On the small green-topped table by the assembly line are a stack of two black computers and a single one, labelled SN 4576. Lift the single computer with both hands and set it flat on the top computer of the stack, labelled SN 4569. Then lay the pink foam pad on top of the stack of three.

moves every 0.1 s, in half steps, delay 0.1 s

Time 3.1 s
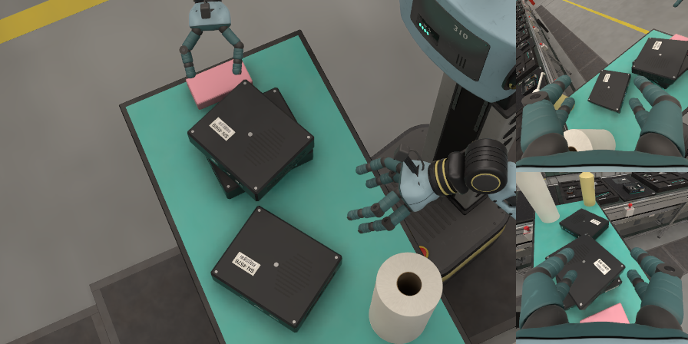C567 R450874459505551414400502496077t519454631i519547631m481547631r481453631e492894547 L520848380416554498518531593082t519549632i519452632m481452632r481548632e623866365

R515552369514522468500t500513499i500482499m500482499r500518499e475504421 L472606507516490499500t500506499i500492498m500492498r500508498
R515552369514524468500t500497499i500504499m500504499r500496499e479504413 L474608510516490499500
R517552369513524470500t500496500e484504404 L478608512516488499500
R515550369513524470500 L480608513516488499500t500502500
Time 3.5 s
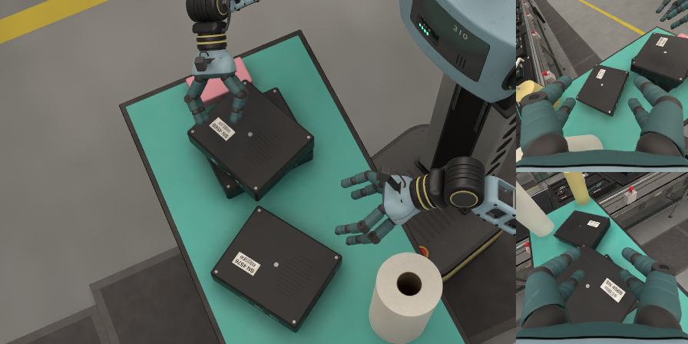C567 R452884434505558419403523511063t519459631i519539631m481539631r481461631e487895531 L514868381416555499512520597087t519552631i519449631m481449631r481551631e626874368

R515550369513526470500 L484608511516488499500i500498500m500498500r500502500
R515550369513526470500 L488606508514486498500
R516552371513526472500 L493608505514486498500
R516552371513526472500e514484387 L498608502516486501500
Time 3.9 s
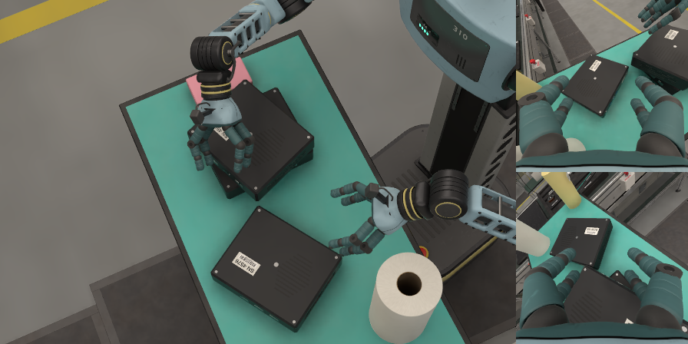C567 R454893413504564423411538526069t519457631i519543631m481543631r481457631e486893514 L511886382417556497505511599090t519553631i519447631m481447631r481553631e628881372

R514550373513526474500e518478385 L503604496516486503500
R513548376513526474500e522470386 L508600491516488503500
R514542395510524479500 L510584490512490502500
R512532421509518485500 L510564490510492502500
